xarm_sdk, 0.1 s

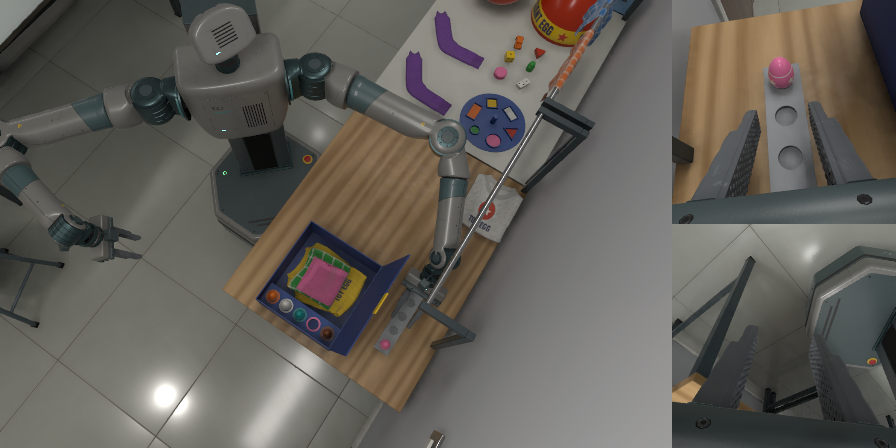R 420 -407 113, 0 34 -94, -100 1 0, 51. L 790 384 80, 51 -50 -70, -70 -72 0, 48. Base. Camera 907 132 1586, -29 7 -95, 18 98 1
right.set_servo_cartesian([419.6, -407.3, 113.5, 179.9, 20.0, -90.5])
right.set_gripper_position(338)
left.set_servo_cartesian([790.0, 383.7, 79.7, 179.8, -45.4, -44.0])
left.set_gripper_position(320)
base.move(0.0, 0.0, 0.0)

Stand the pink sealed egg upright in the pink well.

right.set_servo_cartesian([419.6, -407.4, 113.5, 180.0, 20.1, -90.4])
left.set_servo_cartesian([826.0, 348.7, 66.5, 180.1, -45.5, -44.0])
base.move(0.0, 0.1, 0.0)
